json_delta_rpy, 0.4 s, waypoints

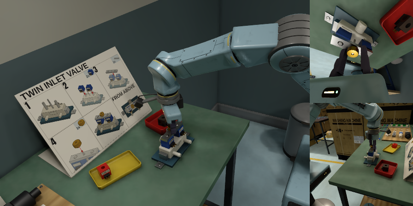R 541 256 99, 0 0 -100, 70 -71 0, 34. Base. Camera 160 803 603, 53 -66 -53, -82 -57 -11

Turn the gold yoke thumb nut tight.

{"arm": {"position": {"x": 4.1, "y": 15.5, "z": 0.6}, "rotation": {"roll": 0.1, "pitch": 0.5, "yaw": 55.7}}}
